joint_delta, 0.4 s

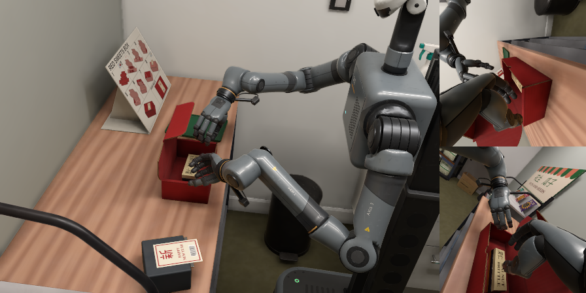R joints 28 47 -34 121 64 -54 -16, 542 -40 142, 22 21 -95, 33 90 28, 34, tips 17 21 123, 26 72 124, 6 72 124, -15 72 121. L joints 0 25 -17 126 44 -56 -87, 558 118 102, 83 -6 -56, 9 100 4, 34, tips 17 -22 124, 26 -72 125, 6 -72 125, -15 -73 121. Torso joints 661. Base. Camera 389 1146 931, 8 -82 -56, -99 -14 6

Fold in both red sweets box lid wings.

R536518525443695471254499t500500500i500499500m500499500r500500500 L487536542519618527418500t500500500i500500500m500500500r500500500 B500500500
